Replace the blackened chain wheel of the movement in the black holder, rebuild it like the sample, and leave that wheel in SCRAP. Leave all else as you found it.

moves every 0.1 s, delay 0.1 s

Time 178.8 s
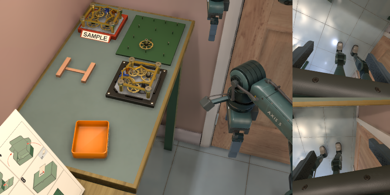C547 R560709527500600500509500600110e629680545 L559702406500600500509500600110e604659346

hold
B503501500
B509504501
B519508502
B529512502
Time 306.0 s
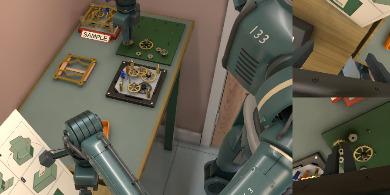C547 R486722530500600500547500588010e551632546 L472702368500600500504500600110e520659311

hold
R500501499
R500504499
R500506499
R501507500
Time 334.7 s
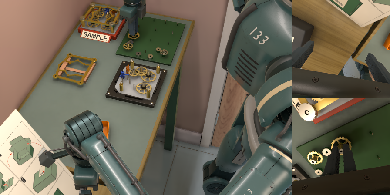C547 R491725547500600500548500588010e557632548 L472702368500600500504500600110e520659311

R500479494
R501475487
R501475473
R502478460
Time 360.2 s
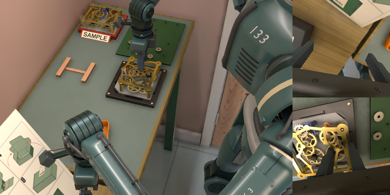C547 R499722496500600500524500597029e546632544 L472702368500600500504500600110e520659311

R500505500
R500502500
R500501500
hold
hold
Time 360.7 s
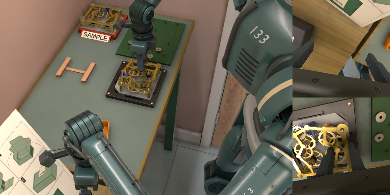C547 R499723496499600500524500597029e546633544 L472702368500600500504500600110e520659311

R501501500
R501502500
hold
R501502499
hold
R501502500
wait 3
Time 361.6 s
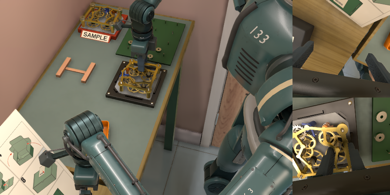C547 R499724496500600500524500597029e546633544 L472702368500600500504500600110e520659311

hold
R500502501500500500510
R500502501500500500509
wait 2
R500498500
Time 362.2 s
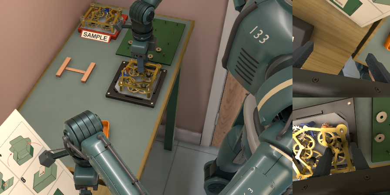C547 R499724496500600500524500597038e546633544 L472702368500600500504500600110e520659311

R500491500
R500484501500498500500
R498481509500489500500
R496483519499479500490
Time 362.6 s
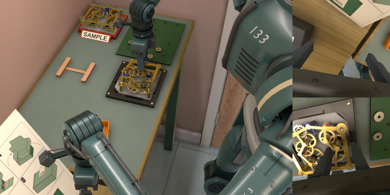C547 R499721496499600500523500597038e548632544 L472702368500600500504500600110e520659311

R494491533499475500500
R492500543499475500500
R492512543499474500500
R493521536499474501500
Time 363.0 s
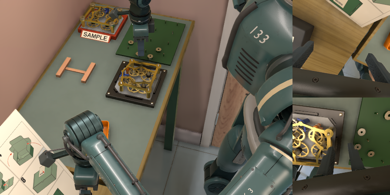C547 R496717512500600499485501599028e556631548 L472702368500600500504500600110e520659311

R496524523500474501500e496502499
R498521511500476501500
R499512504500485500500
R501504501500494500500
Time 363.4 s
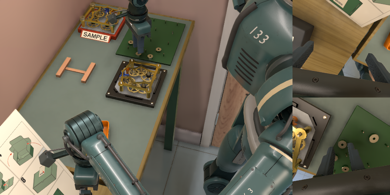C547 R495726521500600499451500587028e555632547 L472702368500600500504500600110e520659311

hold
R500500500
R500501500
R500506500
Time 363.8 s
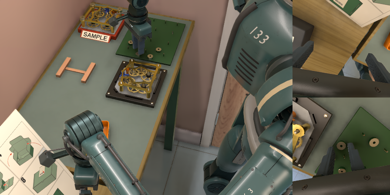C547 R495727521500600500449500586028e555632547 L472702368500600500504500600110e520659311

R500510500
R500511500
R500508500
R500505500
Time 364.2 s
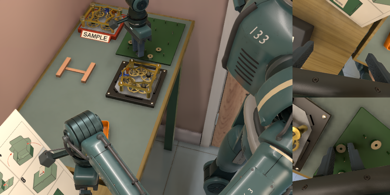C547 R495730521500600500449500586028e553633546 L472702368500600500504500600110e520659311

R499503500500501500472
hold
R500500499500500500500
hold
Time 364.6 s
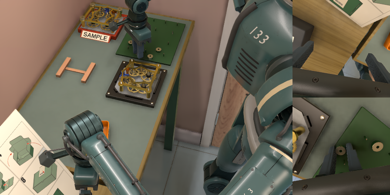C547 R495732521500600500450500586018e552633546 L472702368500600500504500600110e520659311

R500499500
R500494500
R500489500500496500500
R500486500500477500500
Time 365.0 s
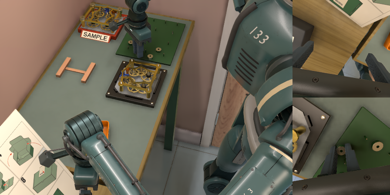C547 R495730521500600500449500586017e553633547 L472702368500600500504500600110e520659311

R501484499499457500500
R504481495498447501500e508494503
R506479491498446501500e508492503
R509480488499445501500
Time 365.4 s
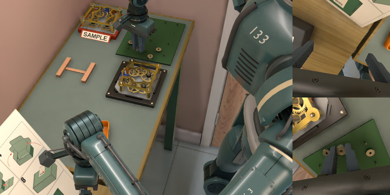C547 R496722520500600499408500540017e557630548 L472702368500600500504500600110e520659311

R510482485499445500500
R512485483499445500500
R513487482499445501500
R514490481499445501500
